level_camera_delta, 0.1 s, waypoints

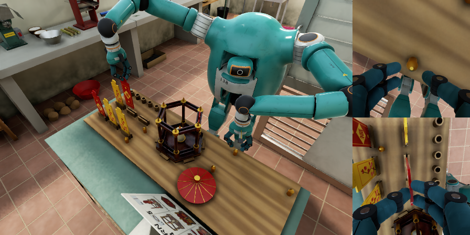R -267 513 806, 4 100 6, 66 -7 75, 0, tips 0 -8 145, 12 7 146, -12 8 146. L 253 697 529, 7 100 -1, -95 7 29, 29, tips 0 24 145, 12 -22 146, -12 -22 147. Base. Camera 776, -2 70 71, 100 2 0

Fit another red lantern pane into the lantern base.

R520462475500501500501t500515492i500487494m500488495 L500501500500500500501t500499500i500500500m500500500 B499500500
